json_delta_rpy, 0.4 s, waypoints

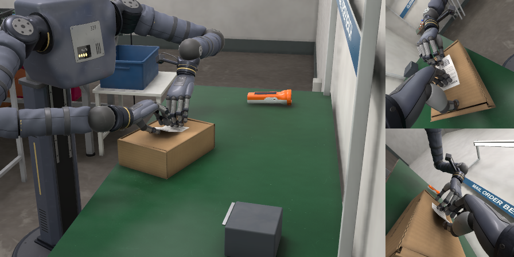R 436 -30 872, 21 64 -74, -6 77 64, 16, tips 16 32 124, 21 63 126, 4 63 124, -12 59 121, -28 62 110. L 418 79 857, 7 3 -100, -25 97 1, 50, tips 15 -15 124, 21 -79 125, 4 -80 126, -13 -80 122, -27 -82 109. Base. Camera 1456 -1183 1478, -57 73 -37, 79 61 -1

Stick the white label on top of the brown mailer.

{"right": {"position": {"x": 0.5, "y": 0.4, "z": -0.5}, "grip": 0.58, "thumb": {"thumb_x": -0.7, "thumb_y": -25.4, "thumb_z": -2.1}, "index": {"index_x": 0.0, "index_y": 14.0, "index_z": 0.0}, "middle": {"middle_x": 0.0, "middle_y": 13.7, "middle_z": 0.9}, "ring": {"ring_x": 0.0, "ring_y": 17.8, "ring_z": 0.0}, "little": {"little_x": 0.1, "little_y": 17.1, "little_z": -0.1}}, "left": {"position": {"x": -0.2, "y": 1.5, "z": -4.7}, "rotation": {"roll": 0.8, "pitch": 0.3, "yaw": 0.0}, "grip": 0.53, "thumb": {"thumb_x": 0.1, "thumb_y": 0.2, "thumb_z": 0.0}, "index": {"index_x": 0.2, "index_y": -1.9, "index_z": 0.5}, "middle": {"middle_x": 0.4, "middle_y": -0.6, "middle_z": 0.1}, "ring": {"ring_x": 0.0, "ring_y": 0.2, "ring_z": 0.0}, "little": {"little_x": -0.6, "little_y": 0.5, "little_z": 0.3}}}
